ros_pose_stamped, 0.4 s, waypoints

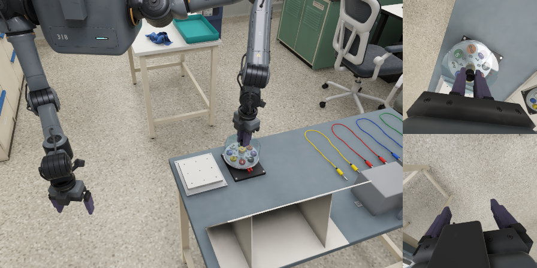R 463 -2 857, 0 0 -100, 0 -100 0, 94. L 171 563 933, 0 0 -100, 78 62 0, 21. Base. Camera 1034 444 1717, -75 -4 -66, -6 100 1
right_pose: {position: {x: 0.4632, y: -0.0023, z: 0.8568}, orientation: {x: 1.000, y: 0.000, z: 0.000, w: 0.000}}
right_gripper: {position: 0.0940}
left_pose: {position: {x: 0.1707, y: 0.5631, z: 0.9328}, orientation: {x: 0.436, y: 0.900, z: -0.002, w: 0.001}}
left_gripper: {position: 0.0210}
base: {forward: 0.0000, left: 0.0000, turn_left: 0.000}

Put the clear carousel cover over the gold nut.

right_pose: {position: {x: 0.4632, y: -0.0021, z: 0.8569}, orientation: {x: 1.000, y: 0.000, z: 0.000, w: 0.000}}
left_pose: {position: {x: 0.1715, y: 0.5641, z: 0.9208}, orientation: {x: 0.435, y: 0.900, z: -0.001, w: 0.002}}
left_gripper: {position: 0.0000}
base: {forward: -0.0001, left: 0.0000, turn_left: 0.000}
